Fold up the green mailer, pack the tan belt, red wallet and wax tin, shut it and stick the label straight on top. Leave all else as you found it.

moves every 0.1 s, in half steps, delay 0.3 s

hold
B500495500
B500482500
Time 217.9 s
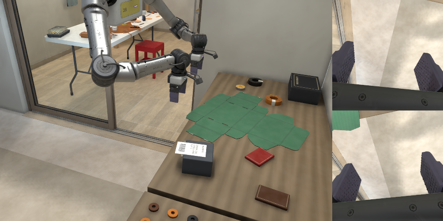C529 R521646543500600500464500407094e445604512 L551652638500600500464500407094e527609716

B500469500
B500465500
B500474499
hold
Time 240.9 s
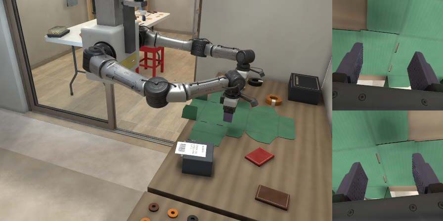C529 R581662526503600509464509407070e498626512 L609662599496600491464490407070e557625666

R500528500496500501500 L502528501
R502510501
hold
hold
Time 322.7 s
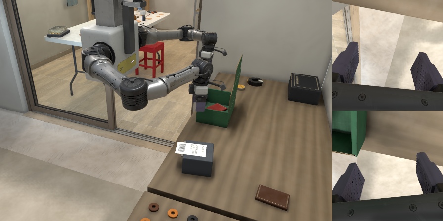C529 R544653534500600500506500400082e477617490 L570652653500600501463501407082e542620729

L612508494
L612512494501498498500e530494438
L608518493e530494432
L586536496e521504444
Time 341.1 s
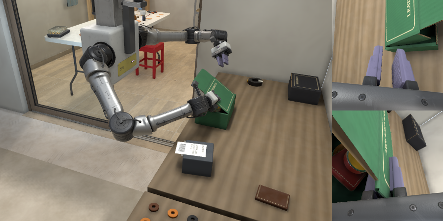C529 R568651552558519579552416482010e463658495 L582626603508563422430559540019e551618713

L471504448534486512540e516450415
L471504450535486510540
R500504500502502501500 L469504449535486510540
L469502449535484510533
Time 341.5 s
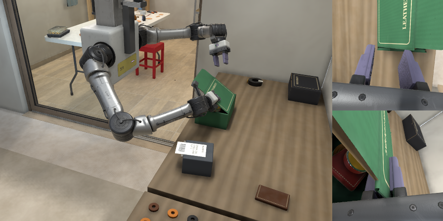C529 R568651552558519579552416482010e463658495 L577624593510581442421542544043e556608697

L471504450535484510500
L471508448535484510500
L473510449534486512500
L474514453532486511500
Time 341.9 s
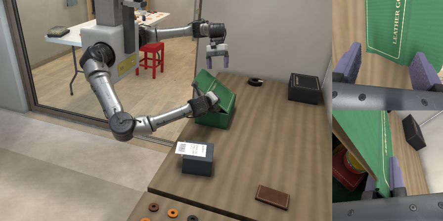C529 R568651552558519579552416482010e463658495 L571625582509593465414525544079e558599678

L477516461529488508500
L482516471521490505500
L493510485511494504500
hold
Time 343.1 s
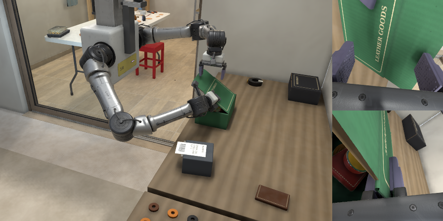C529 R568651552559519579552416482010e463658495 L561630568501600500408500538094e553594648

L484536509
L492540506
L499542502
L504542499499500497500
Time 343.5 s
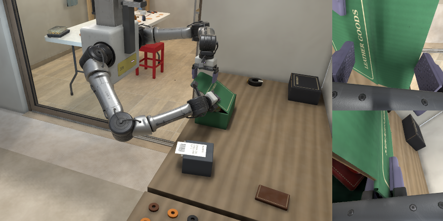C529 R568652552559519579551416482010e463658495 L553636571501600500414501551093e555597652

L510538495496500492500
L516534491493500489500
L519532487492500487500
R497498501 L523530487493500485500
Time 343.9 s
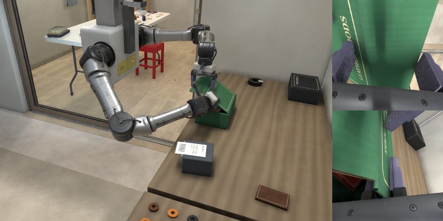C529 R568652552559519578551416482010e463658495 L553644571502600499414502551094e556601653

L526526486493500485500
L527520484491500484500e500502500
L527514484491500484500e499496502
L527508484492500487500
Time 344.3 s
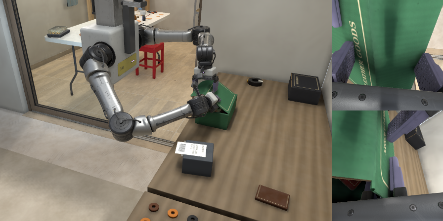C529 R568652552559519578551415483010e463658495 L557648569512599493415513551094e556603654

L524504485493498489500
L519502487
R496504505502498501500 L514502490
R494506506498498495500 L506510496
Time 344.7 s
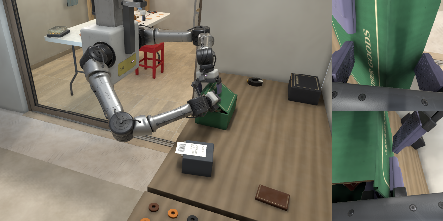C529 R568651552560519578551416481010e463658495 L562651566521597488417524550094e556603654

R491510508492498487500 L495518502
R489512507489498482500 L489524509
R491510508489498482500 L485520512500500500500
R494506506494498487500 L480494523502500505500
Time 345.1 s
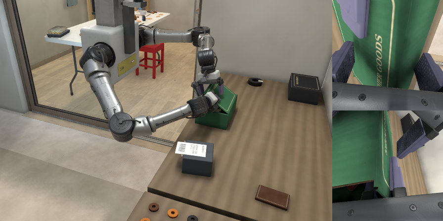C529 R568652552560519578549414483010e463659495 L564652565523597487417526549094e556604653

L472468533508500513500
L461466541512500521500
L452482541514500526500
L453496533515500524500
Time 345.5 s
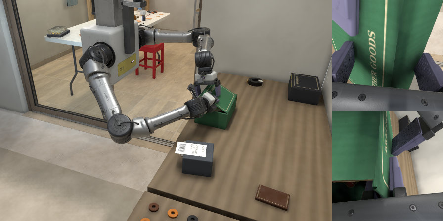C529 R567653553562517577540409488009e461661496 L560653568520597488416523549094e557605655

L460502524513502519500
L471508518509502511500
hold
L485512506
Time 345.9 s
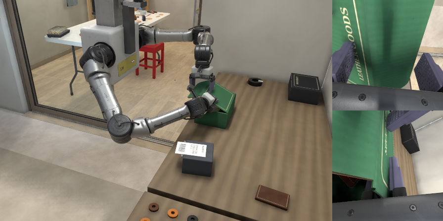C529 R566654554559518578540409491009e461661496 L552649575505600497413506550094e557604658

hold
L488506504
L490480505e498482495
R507496492505506498500 L491452501e496470494
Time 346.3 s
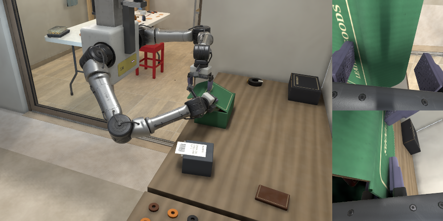C529 R566654554559519579540409492009e461661496 L550648576504600498413504549094e557604659

R503498497 L501438492e493464489
R503500499503500499500 L511444485
R503496497506500506500 L516468478501500503500
R506492496510500514500 L515492475
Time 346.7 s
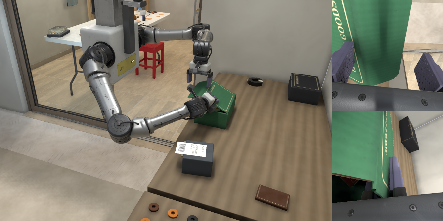C529 R566654553561518577540409489009e461661496 L549642577502600499414502550094e557600658

R506492496513500517500 L510504482
R506494496513500519500
R503498497508500513500
hold
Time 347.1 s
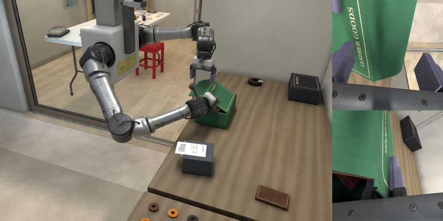C529 R567652553560518578546413485009e462660496 L552637572500600500414500551094e555597654

R500504500
hold
L501502498
L508512488500492500500
L517522476500484500500
L523526470500478500500
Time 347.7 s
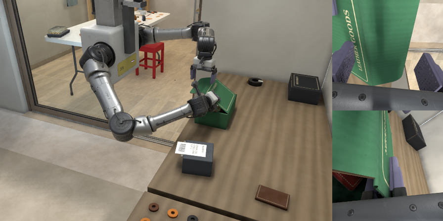C529 R568651552558519579552417482009e463659496 L552637572501600500414500551094e555597653

L523526470499480497500
L517530481498488495500
L514532490496496492500
L515530494495500490500
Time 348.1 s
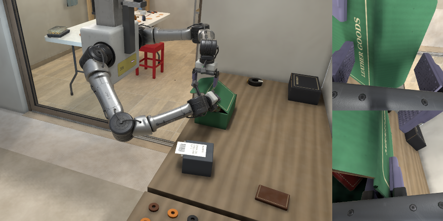C529 R568651552558519579552417482010e463659496 L555641568500600500409500542094e555599650

L520526492496500488500
L524522491494500485500
L527516490493500483500e500496500
L527510490492500480500
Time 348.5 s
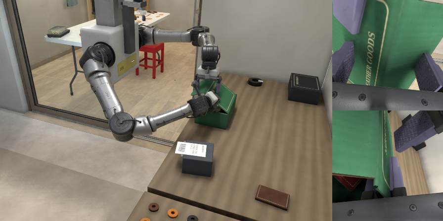C529 R568651552559519579552416482010e463659496 L559647565505600498407506537094e554602648

R498504499 L527504488492500480500
L527502488494500485500
L527500490495500490500
L522500491
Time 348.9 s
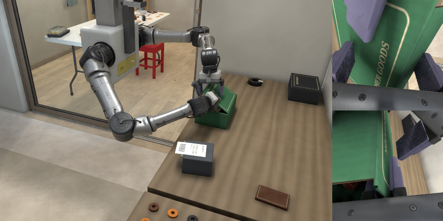C529 R568651552559519579552416482010e463659496 L564650563517598494409518537094e554602648

R496506501500498500500 L517500493499498496500
R490510505498498493500 L509508499
R486516510494496485500 L499516502
R483520511492494480500e485522506 L494522506
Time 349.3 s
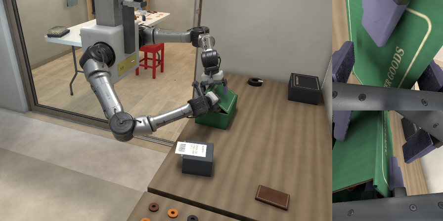C529 R569651552560519578551416481010e463658496 L568651561523597491410525536094e554603647

R484520509492496480500 L489516509498498499500
R489516507496498488500 L479490518502498507500
R492512506501498492500 L464468530506500515500
R492512506 L452466536509500522500e504480520
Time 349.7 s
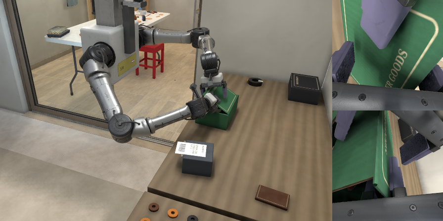C529 R568653552561516577543411484010e461661496 L567654561524597491410526536094e555604647

L442482533512500527500e502490511
L445496526511500525500
L454502518508500520500
L473504512504500512500
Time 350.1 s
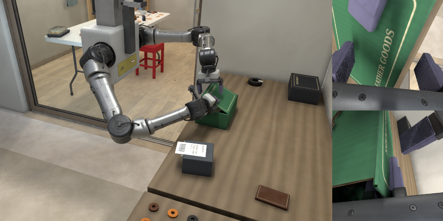C529 R567654552561516577540409487009e461662496 L561650566515599494408517537094e555603651

L485504506
hold
hold
R496502501500500500500
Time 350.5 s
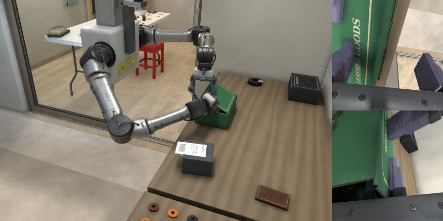C529 R567654552560516578540409488009e461662496 L553649570502600499407502537094e556603652

hold
hold
hold
hold
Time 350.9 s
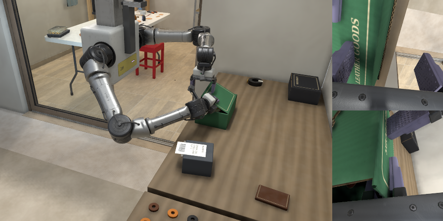C529 R567654553560517578540409489009e461661496 L553649570502600499407502537094e556603652

R497500501500500500500
hold
L496504501501500503500
hold
R500500500501500498510
hold
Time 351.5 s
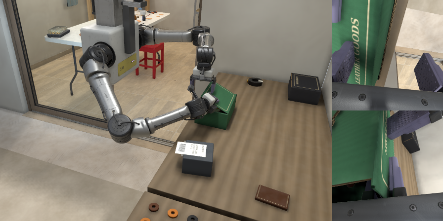C529 R566654553560518578541409490009e461661496 L553649570502600499407502537094e556603652

hold
hold
hold
R499502502502500501500
R497500497503502499500
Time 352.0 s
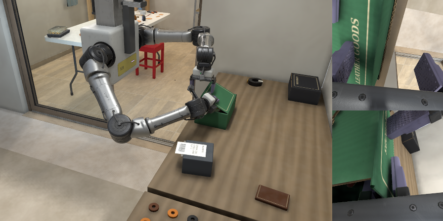C529 R566654552560518578540409490019e461661496 L552649570502600499407502537094e556603652

R477500475506504496500
R456498449 L497506501
R445496433 L493514502
R445488431501500498500e441490469 L490524503502502501500
R457484435e450484472 L492532506
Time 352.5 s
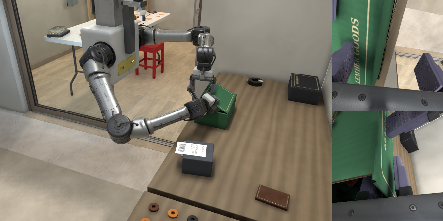C529 R565654551561515578539409488020e459662496 L552649570501600500407501537094e556603652

R468480440 L492538506
R483486463 L492540504
R496496486 L495538502
L497532501
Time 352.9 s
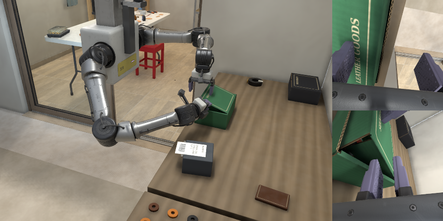C529 R554652536562514578538408487019e447661489 L551653571501600500407501538094e556605653

L499526502
L500516500
L500508500
hold
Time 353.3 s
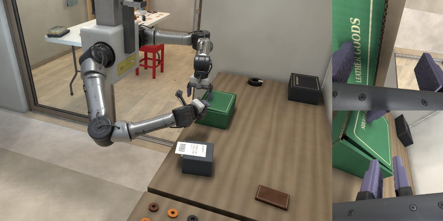C529 R552650531561514578538408486019e444660488 L550661572501600500407501538094e556609653

hold
hold
R481496483490512499511 L500486500
R462494464482524496500 L503468503501500503460
R451492452479530495500 L523468514500500500460
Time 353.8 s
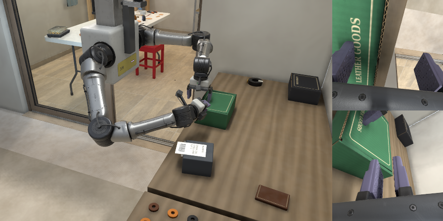C529 R552650532561514578538408487019e444660488 L550662571502600500407502538094e556610653

R453494452478530497500 L545482528499500497460
R456492455478530497500e423436465 L560488540498500495500
R458492456478530497500e426426469 L562488540498500495500
R455492453477530494500 L559490537498500495460
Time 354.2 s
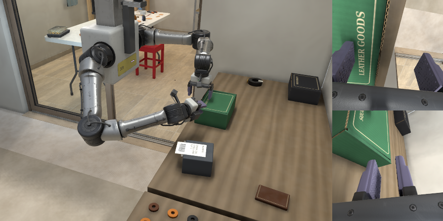C529 R546649525572520567534406491030e434655483 L551658572502600500408501538094e557608654

R454492450477530494500 L558490535499500496460e504486539
R454496450479530495500 L557490536499500496460
R458498450478530497500 L559490537498500495460
R460500449478530497500 L561492538498500495460
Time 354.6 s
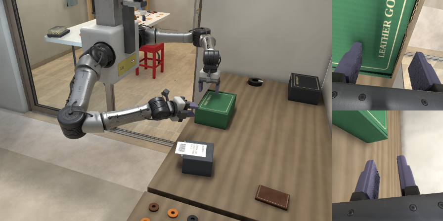C529 R537647515585527545530405500030e418640476 L564656581505600498408505538068e558607663

R462504445479530495500 L559492537498500495460
R466508440477530494500 L559490537499500496467
R468512438477532494500 L557490536499500496500
R471516437477532494500 L550492532499500496500
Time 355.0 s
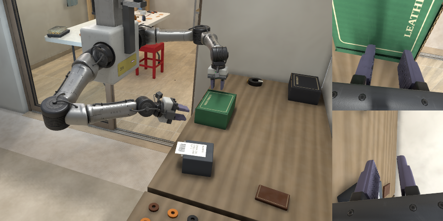C529 R528647505593529521528404509030e405631475 L576654589508600497408509538033e559606671

R473518438479532495500e471528516 L540494526499500496500
R473518438478530497500e472544520 L523496514499500497500
R471518437476530496500e473550523
R469520437477532494500e476556526
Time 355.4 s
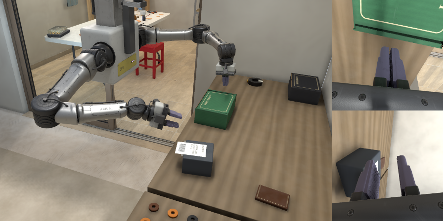C529 R521649492596527495527406519030e397631477 L588652596511599496408512538000e559606676

R470518439479532495500e480562529
R475514449480526495500e487554527
R482512460484520497500
R489508477492512499500
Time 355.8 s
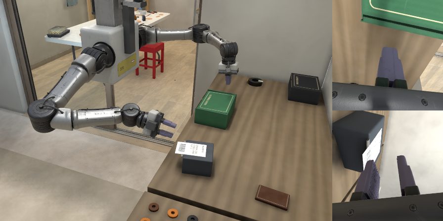C529 R515653479593520470529408528030e391640482 L591651598512599495408513538000e559606677

hold
hold
hold
hold
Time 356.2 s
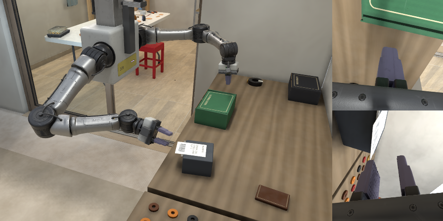C529 R511655470588514455531411533030e388649486 L591651598512599495408513538000e559606677

hold
R502508501510494491500
R502516501520486484500
R502522501525482481500
R501520503525482481500
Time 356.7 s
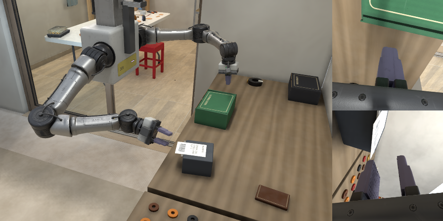C529 R511655470588514455531411533030e388648486 L591651598512599495408513538000e559606677

R502520501525482481500
R502520501525482481500
R504518501525482481500
R508516501523484482500
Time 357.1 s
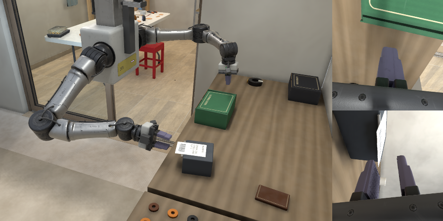C529 R511659471595509469515403519030e386655490 L591651598512599495408513538000e559606677

R524514498517488489500
R541510493508494494500
R546506490
R539502492
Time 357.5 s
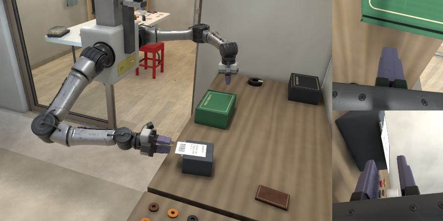C529 R513663471598501481501400503030e386661494 L591651598512599495408513538000e559606677

R520502496
hold
R500500500
R500500500500500500470
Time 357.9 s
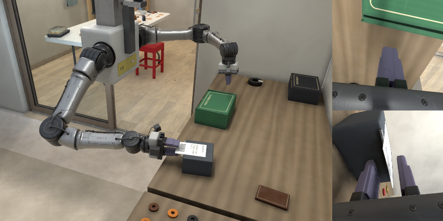C529 R521664469599500483500400500030e394664492 L591651598512599495408513538000e559606677

hold
R500500500
hold
hold
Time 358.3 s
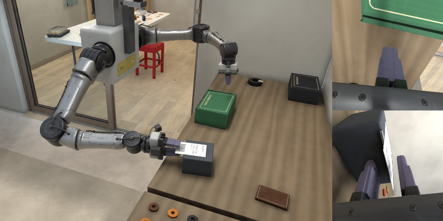C529 R521664469599500483500400500030e395664492 L591651598512599495408513538000e559606677

hold
hold
hold
hold
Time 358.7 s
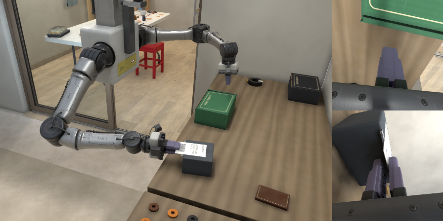C529 R521664469599500483500400500005e395664492 L591651598512599495408513538000e559606677

hold
R466488507
R435472518
R436460546
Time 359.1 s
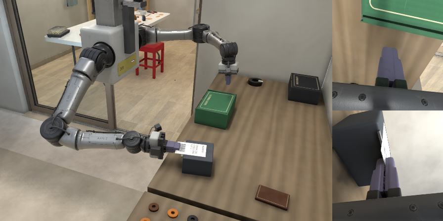C529 R521664469599499483499400500000e395664492 L591651598512599495408513538000e559606677

R470460570
R510460584
R529466588
R535472590
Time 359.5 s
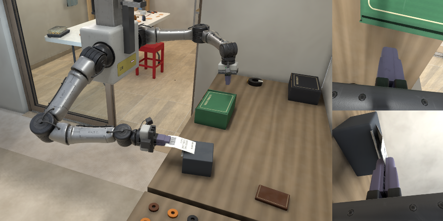C529 R511658475598500483500400500000e386660493 L590652598512599495408513538000e559606677

R533480589500502500500
R538486587500504500500
R547492586500504500500
R554496584500506500500e588570534
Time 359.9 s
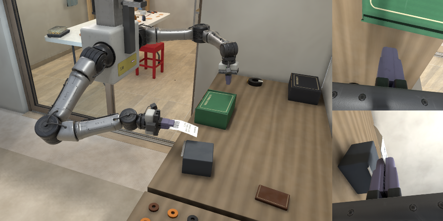C529 R516651494598500482500400500000e389663494 L591651598512599495408513538000e559606677

R553500581500506500500e592574546
R552500583500506500500
R552500583500506500500
R553500581500506500500
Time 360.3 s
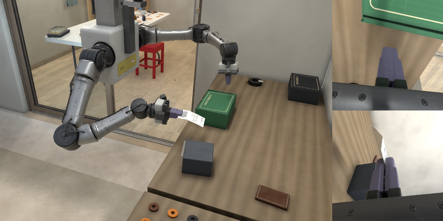C529 R526649512598500478500400500000e405675498 L591651598512599495408513538000e559605677

R553500581500506500500
R551500581500506500500
R550500583500506500500
R553502581500506500500
